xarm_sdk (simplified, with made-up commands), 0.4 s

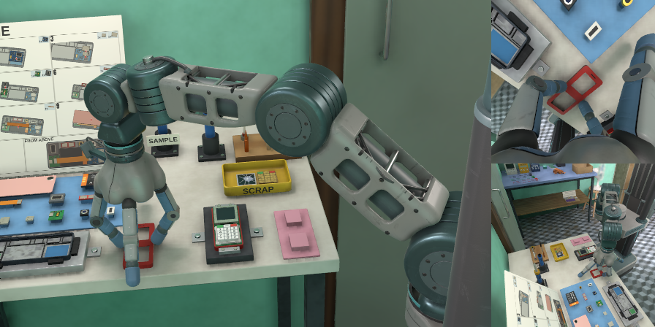R 542 385 23, 0 0 -100, -17 -99 0, 38, tips 0 -28 158, 124 0 138, 0 28 157, -124 0 138. Base. Camera -378 407 705, 83 -19 -52, -25 -97 -4
arm.set_servo_cartesian([541.6, 385.0, 22.8, 179.9, 0.1, -9.6])
arm.set_gripper_position(200)
arm.move_thumb(0.0, -28.5, 157.6)
arm.move_index(124.2, 0.0, 137.9)
arm.move_middle(0.0, 28.4, 157.3)
arm.move_ring(-124.1, 0.0, 138.1)
base.move(0.0, 0.0, 0.0)

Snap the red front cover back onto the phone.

arm.set_servo_cartesian([541.8, 385.3, 22.2, 180.0, 0.1, -9.6])
arm.set_gripper_position(145)
arm.move_thumb(0.0, -23.4, 157.6)
arm.move_index(124.2, 0.0, 138.0)
arm.move_middle(0.0, 23.4, 157.3)
arm.move_ring(-123.6, 0.0, 138.1)
base.move(0.2, 0.0, 0.0)
